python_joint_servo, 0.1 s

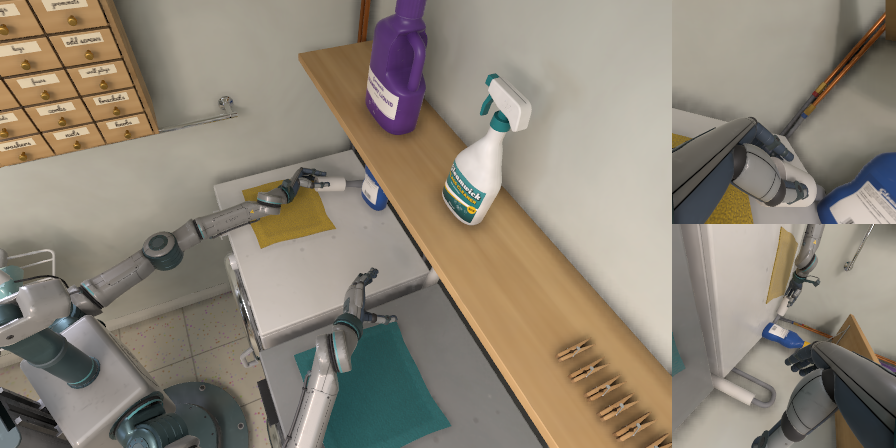R joints 126 81 84 101 -76 -54 -51, 618 -380 194, 84 -40 -37, 43 90 -1, 93, tips 15 -10 122, 22 104 119, 4 105 123, -13 106 119, -28 102 98. L joints 92 3 91 24 -143 -28 152, 899 65 72, 77 -60 -20, -62 -79 1, 34, tips 20 -18 127, 23 -63 123, 4 -70 125, -15 -67 123, -29 -50 106. Torso joints 572. Camera 200 -546 1056, 47 37 -80, 66 -75 5
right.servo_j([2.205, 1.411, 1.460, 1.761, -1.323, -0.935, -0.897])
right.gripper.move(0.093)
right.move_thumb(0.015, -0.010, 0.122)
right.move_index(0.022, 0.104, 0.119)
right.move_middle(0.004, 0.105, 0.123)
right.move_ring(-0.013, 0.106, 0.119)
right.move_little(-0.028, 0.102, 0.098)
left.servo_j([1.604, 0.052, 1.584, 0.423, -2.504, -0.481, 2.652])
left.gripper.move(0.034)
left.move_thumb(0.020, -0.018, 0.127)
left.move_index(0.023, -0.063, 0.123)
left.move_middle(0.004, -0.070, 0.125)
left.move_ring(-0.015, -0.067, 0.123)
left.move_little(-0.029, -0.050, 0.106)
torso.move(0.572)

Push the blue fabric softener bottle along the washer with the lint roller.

right.servo_j([2.206, 1.413, 1.460, 1.762, -1.322, -0.935, -0.898])
right.move_index(0.022, 0.104, 0.118)
right.move_middle(0.004, 0.106, 0.123)
right.move_little(-0.028, 0.102, 0.099)
left.servo_j([1.604, 0.029, 1.580, 0.406, -2.466, -0.447, 2.608])
left.gripper.move(0.019)
left.move_thumb(0.010, -0.037, 0.123)
left.move_index(0.024, -0.064, 0.123)
left.move_middle(0.004, -0.061, 0.122)
left.move_ring(-0.014, -0.061, 0.122)
left.move_little(-0.022, -0.044, 0.103)
